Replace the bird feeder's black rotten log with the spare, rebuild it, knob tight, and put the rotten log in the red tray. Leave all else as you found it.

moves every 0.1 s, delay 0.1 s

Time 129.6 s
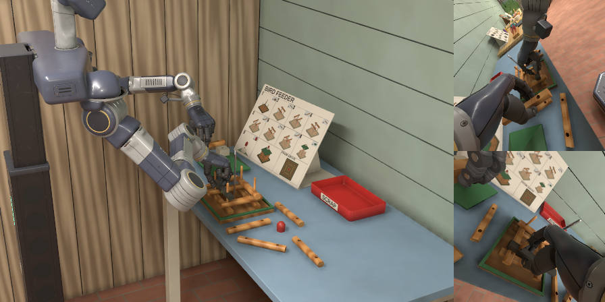C524 R495730716510599502590490542017t515528624i523560625m506560626r490541557l479541552e473692626 L478714756505600492445510583017t515471624i524439625m507439625r490457556l478458551e389675802

R499475500e508492505 Lt503480494i498510497
R499478500m499488494r500501499e507492504
R499483499e506494503
R499490499
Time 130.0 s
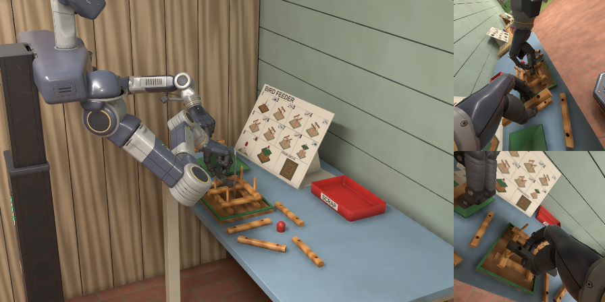C524 R495719717510599502590490542017t515528624i524560625m506560625r490542556l478542551e477688628 L478714756505600492445510583017t516471624i523439625m507440625r490457556l478458551e389675802

hold
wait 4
R500500499
hold
hold
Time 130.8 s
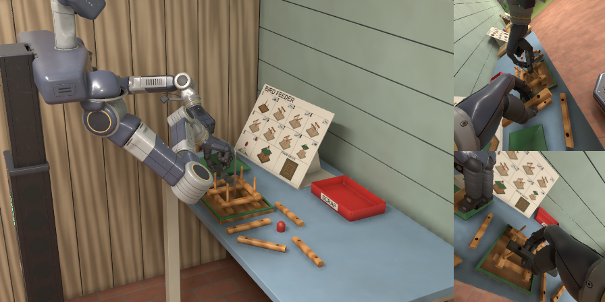C524 R495717716510599502590490542017t515528624i524560625m506560625r490543556l478542551e477687628 L478714756505600492445510583017t516471624i523439625m507440625r490457556l478458551e389675802

hold
R499491499
R499481499 Lt501479493
R499468499500499500500
R499459499500498500500e514481508
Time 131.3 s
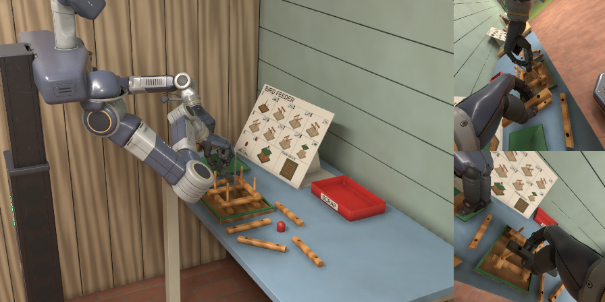C524 R495712716510599502590490542017t515528624i524560625m506560625r490543556l478542551e479685630 L478714756505600492445510583017t516471624i523439625m507440625r490457556l478458551e389675802

R502457499500497500500e515478507
R506460499501497500500e513479504
R515471498500497500500e509484500
R525482496500498500500e505489494
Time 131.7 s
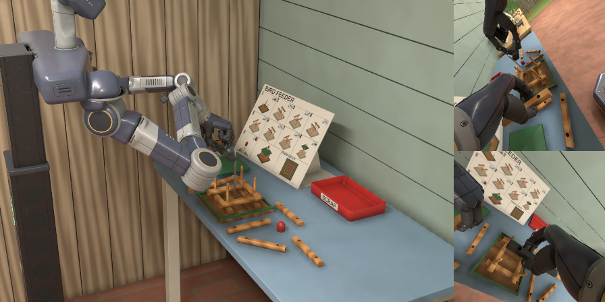C524 R496696716510599503589490545017t515528624i524560625m506559625r490543556l478542551e484678632 L478714756505600492445510583017t516471624i523439625m507440625r490457556l478458551e389675802

R537491494501497500500t501521493i498491497
R547496493501497500500
R552499493500497500500
R553500493500496500500e502492492
